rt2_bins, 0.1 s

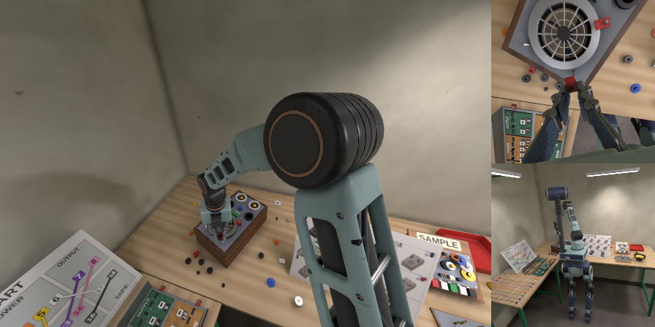R 323 357 987, 0 1 -100, 42 -91 -1, 15. Base. Head 17 35. Camera 5 160 1576, 79 23 -57, 29 -96 0

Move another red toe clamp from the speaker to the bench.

0 113 129 128 128 128 144 235 128 128 128 128 128
